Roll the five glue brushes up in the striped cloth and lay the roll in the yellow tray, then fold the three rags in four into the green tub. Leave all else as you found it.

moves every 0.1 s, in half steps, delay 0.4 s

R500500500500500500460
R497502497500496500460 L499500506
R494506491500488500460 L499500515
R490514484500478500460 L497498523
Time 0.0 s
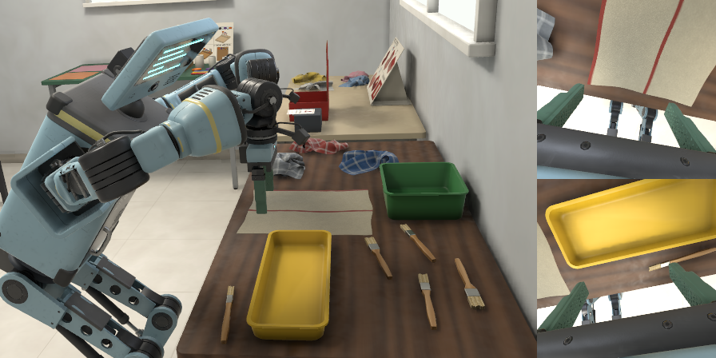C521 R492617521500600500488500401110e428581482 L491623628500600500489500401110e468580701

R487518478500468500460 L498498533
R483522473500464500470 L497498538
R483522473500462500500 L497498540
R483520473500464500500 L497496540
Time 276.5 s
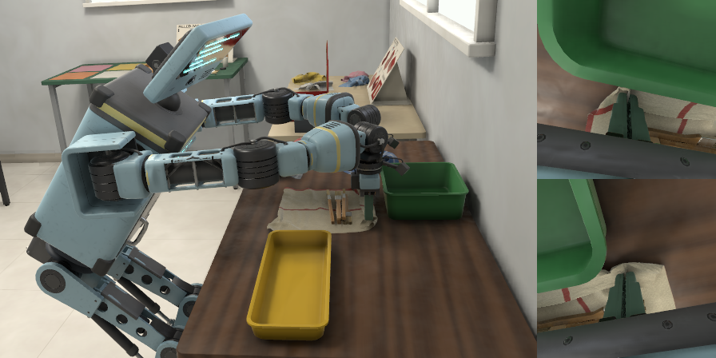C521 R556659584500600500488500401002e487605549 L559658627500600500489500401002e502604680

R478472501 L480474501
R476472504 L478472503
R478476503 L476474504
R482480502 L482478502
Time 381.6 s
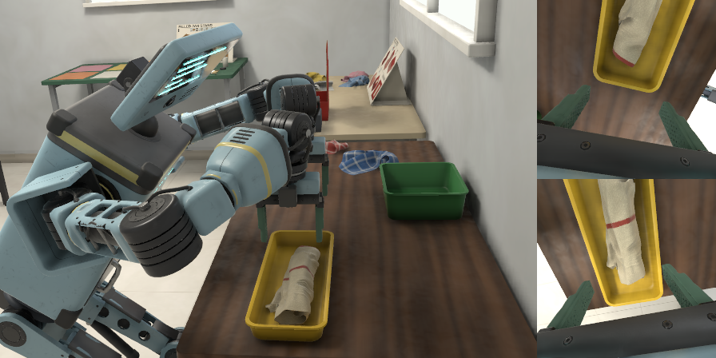C521 R505626495500600500599500489094e456592439 L511626552500600500401500512094e495587626

B506532500
B507534500
B508535500
B508536500
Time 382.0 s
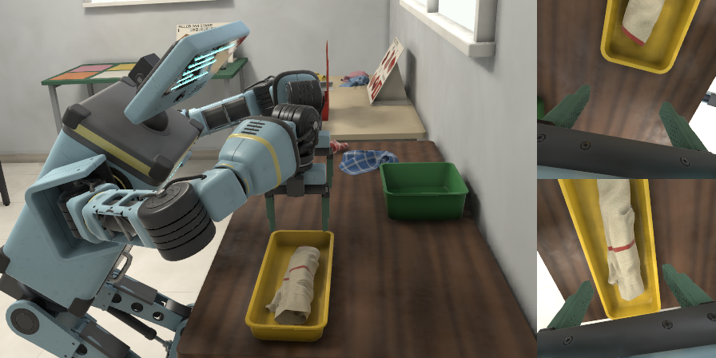C521 R509626507500600500599500489094e460592451 L515626564500600500401500511094e499587638

B508537501
B508538501
B508539500
B508540500
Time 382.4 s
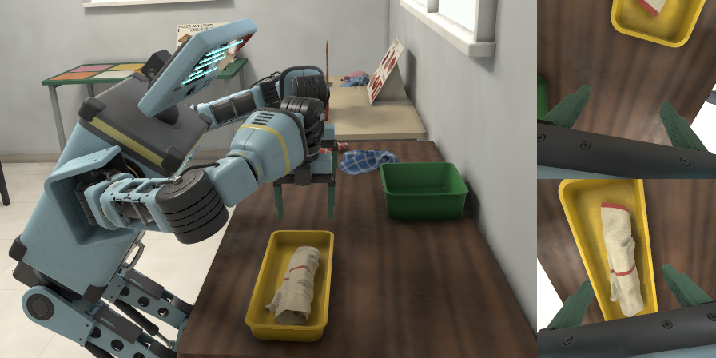C521 R513626521500600500599500489094e464592465 L520626578500600500401500512094e503587652

B508540500
B508541500
B508540501
B508540501
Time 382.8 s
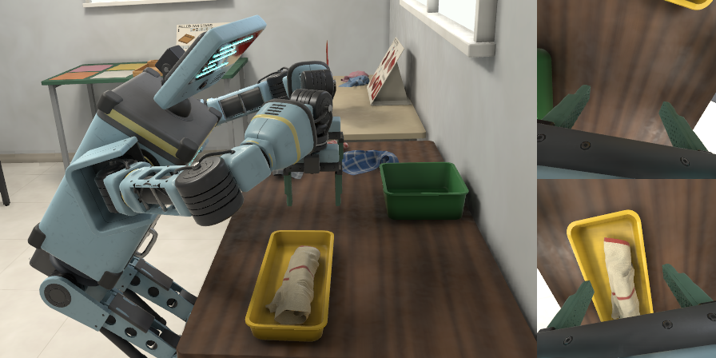C521 R519626537500600500599500489094e470592481 L525626594500600500401500511094e509587668

B509540500
B509540500
B508540500
B508539500
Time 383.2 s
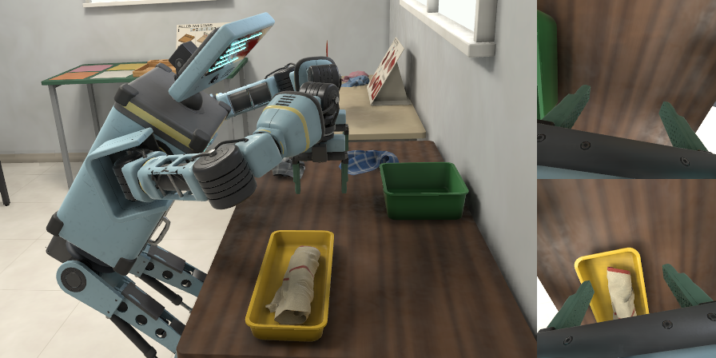C521 R524626554500600500599500489094e475592498 L531626611500600500401500511094e514587685

B508538500
B508537501
B507537501
B507535500
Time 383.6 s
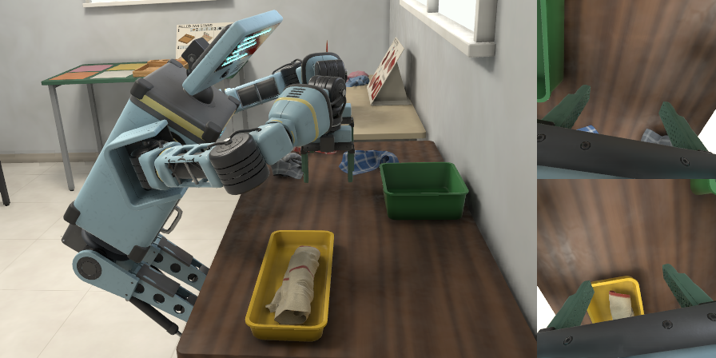C521 R530626571500600500599500489094e481592515 L536626628500600500401500511094e519587702

B507534500
B507533500
B507531500
B506529500
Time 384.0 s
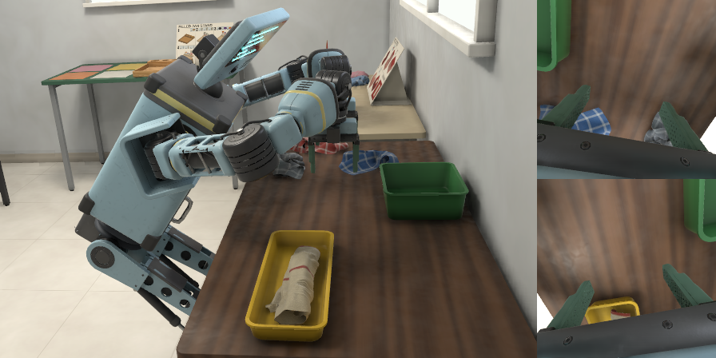C521 R535626587500600500599500489094e486592531 L541626644500600500401500511094e524587718

B505528500
B505526501
B505524501
B505522500
